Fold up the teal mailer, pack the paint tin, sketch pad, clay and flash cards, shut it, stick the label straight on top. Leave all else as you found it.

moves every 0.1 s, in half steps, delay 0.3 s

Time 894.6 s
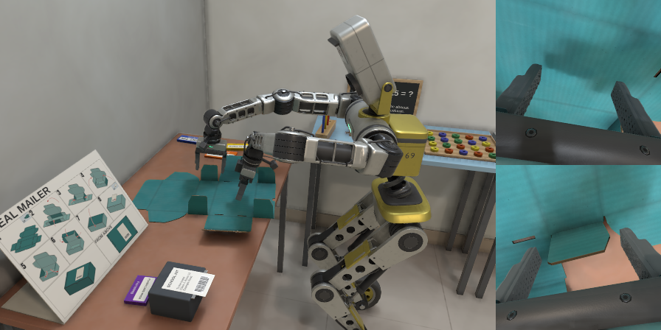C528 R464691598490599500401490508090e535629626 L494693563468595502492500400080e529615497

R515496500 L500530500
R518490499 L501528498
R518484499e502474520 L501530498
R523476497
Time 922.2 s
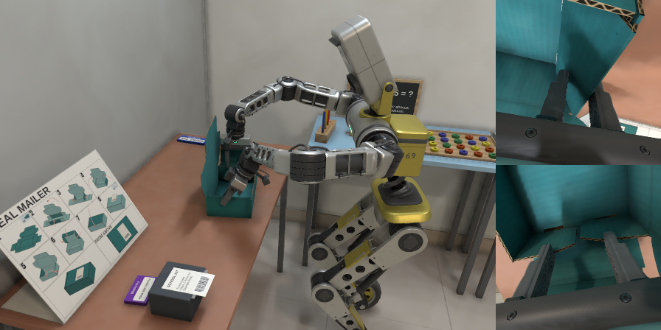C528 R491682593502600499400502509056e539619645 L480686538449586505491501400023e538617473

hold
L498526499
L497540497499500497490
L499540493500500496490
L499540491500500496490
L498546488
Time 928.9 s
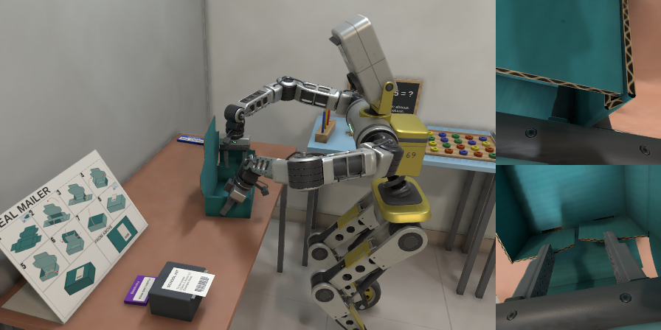C528 R489682593500600498400500509057e539619645 L480696536449586505491500400010e537622473

hold
hold
hold
L497554492
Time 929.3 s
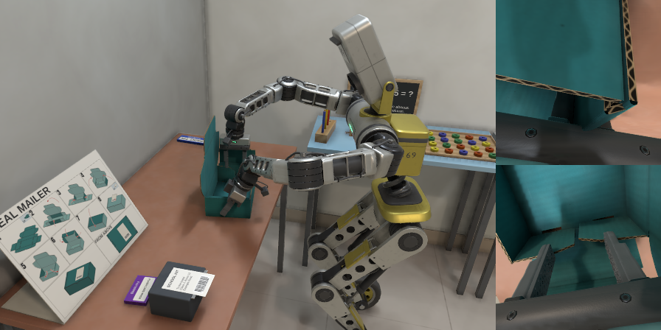C528 R489682593499600498400500509057e539619645 L480696536450587504492500400010e537623474

L497558492
hold
L495558491
hold
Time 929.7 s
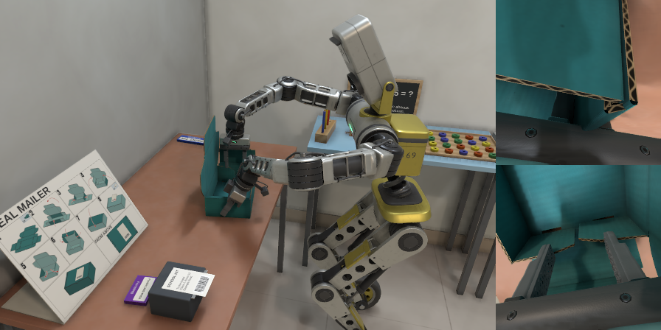C528 R489682593499600498400500509057e539619645 L480696536451587504492500400010e537623474

L495558491
L495558491499500502500
hold
hold
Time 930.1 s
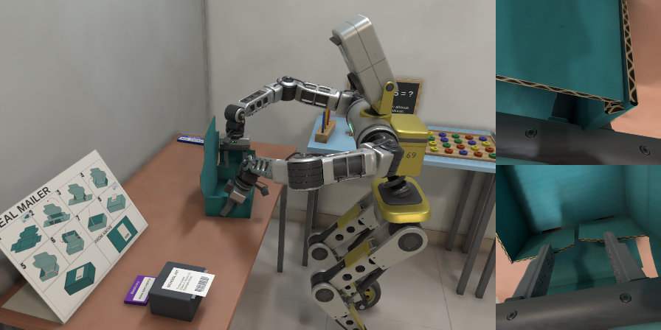C528 R489682593499600498400500509057e539619645 L480696536451587505492501400010e537623474

L495526496
L496498498499500502497e502490501
L496492500e503488499
R506524502
hold
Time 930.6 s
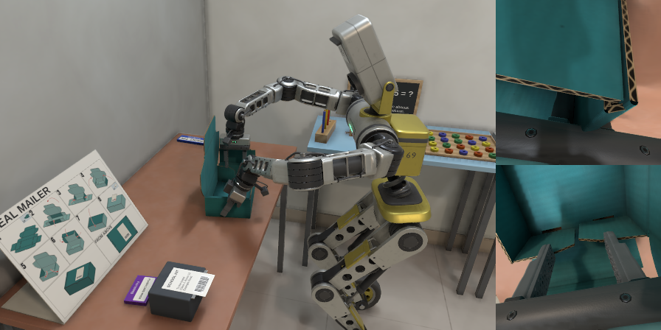C528 R489682593500600498400500509057e540619645 L480697536452588504492501400009e537622474

L494496500502500505504
hold
L498502499
L498514499
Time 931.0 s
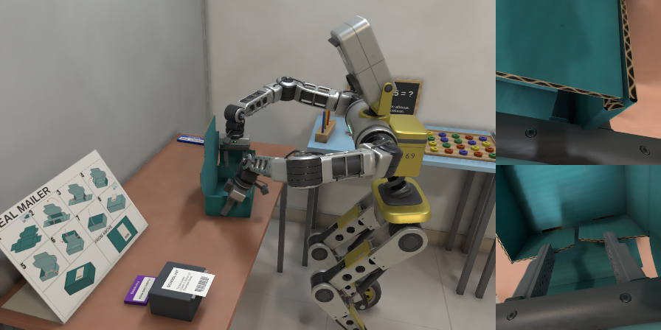C528 R489682593500600498400500509057e540619645 L480696536452588504492500400012e537621474

L499524497
L498534495498500499497
L499542493
L499548493
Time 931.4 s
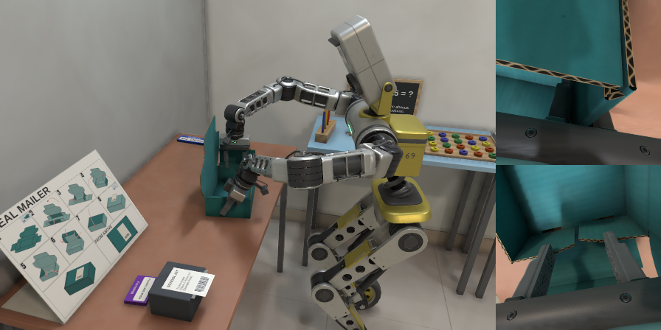C528 R489682593500600498400500509057e539619645 L480695536450586505492501400013e537622473

L497554490
L497554490
hold
hold
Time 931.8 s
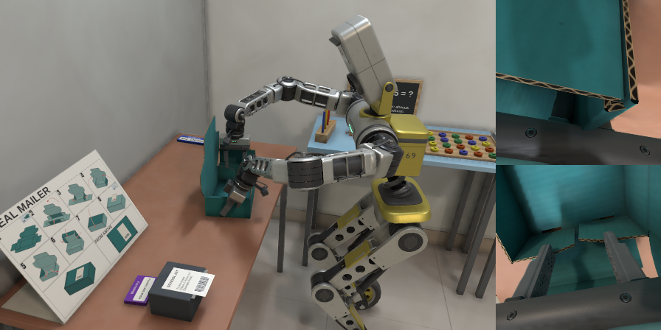C528 R489682593499600498400500509057e539619645 L480696536451587505491501400010e537622474

L497554492
L497556492
L495558491
L495560491
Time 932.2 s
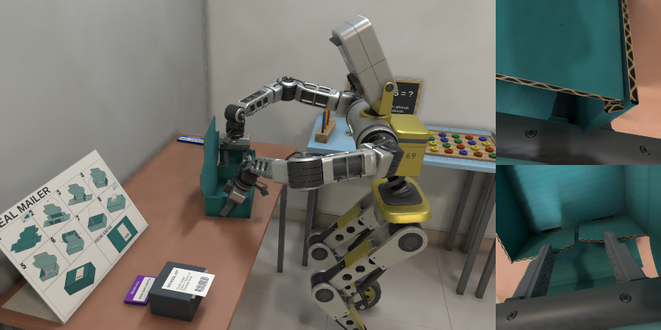C528 R489682593499600498400500509057e539619645 L480697536452588505491501400010e537623474

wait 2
L496540494
L495526496498498506495
L495522496500498506497
L494520498500500506496
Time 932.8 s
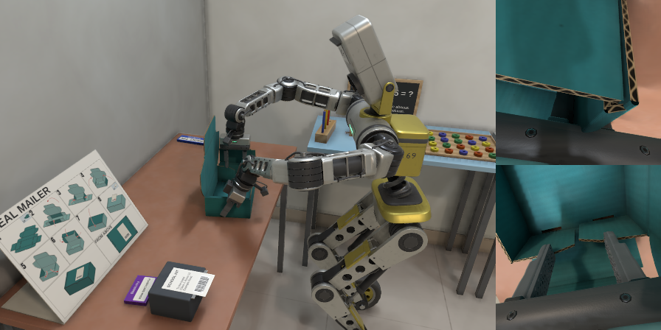C528 R489682593499600498400500509057e539619645 L480697536453588505491501400010e537623474

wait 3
L494522498
L494532498
L496542500
L496544500
hold
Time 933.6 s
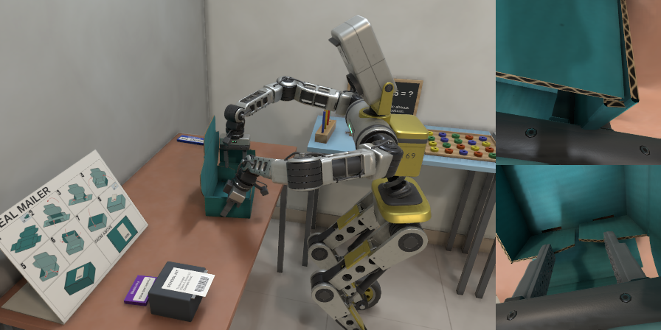C528 R489682593500600498400500509057e539619645 L480697536453588504491500400009e537623474

hold
R503518499500502496500 L494524500e496508505
R500510500501504498500 L494508500e500496500
R500494500502498501500 L496504500
R500476500504488502500 L496502500500500506504
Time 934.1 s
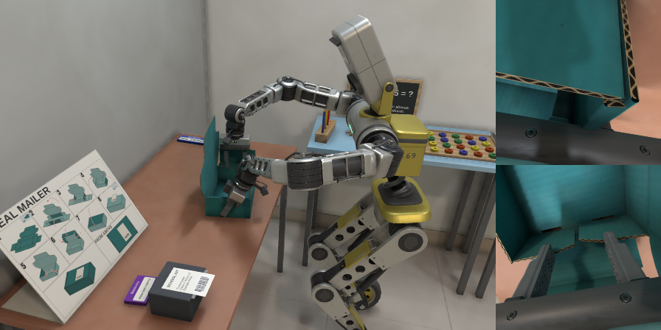C528 R489682593500600498400500509057e539619645 L480697536453588504491500400009e537622474

R501458498507478505500
R501454498510468508500 L496504500
R501456498511464509500 L496506500500498504500
R500458500511464509493
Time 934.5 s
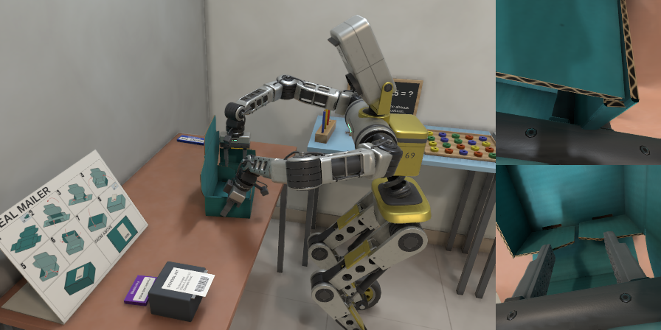C528 R490677593498600501400498502057e540616645 L480697536452588504491500400009e537622474

R499458502511464509500
R498460510511464509500
R498468521510464508500
R496476531510464508500
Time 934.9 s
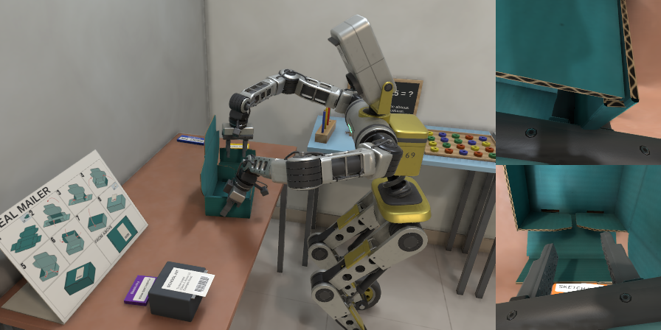C528 R490668593490599508404492474050e541610645 L480697536452588504491500400009e537622474

R497486538511464509500
R496492542511464509500
R497498544512464507500
R497498544512464507500
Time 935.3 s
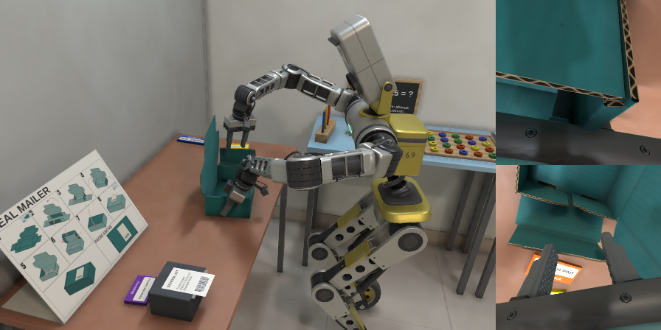C528 R489662599480597512415489449050e544607650 L480697536452588504491500400009e537622474

R497498544510464508500
R495500543510464508500
R495502543511464509500
R496504542511464509500e529500540
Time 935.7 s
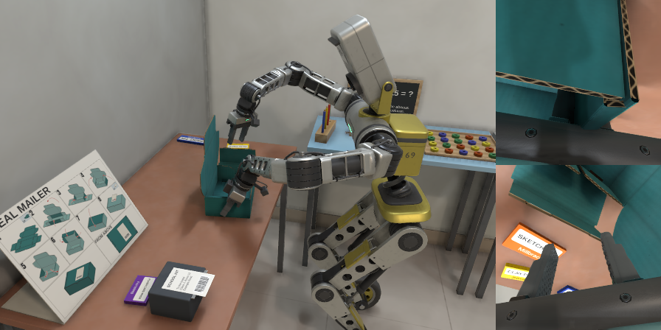C528 R489661609471595513433489427050e549606659 L480697536452588504491500400009e537622474

R497512540510464508500
R496524535510464508500
R494534526511464509500
R494540515511464509500
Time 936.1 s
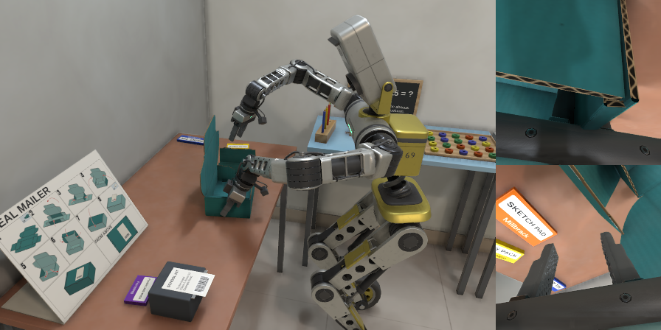C528 R488661618461591511456492411050e555607668 L480697536452588504491500400009e537622474

R494544508511464509500
R496542505510466508500
R498528504507480505500
hold
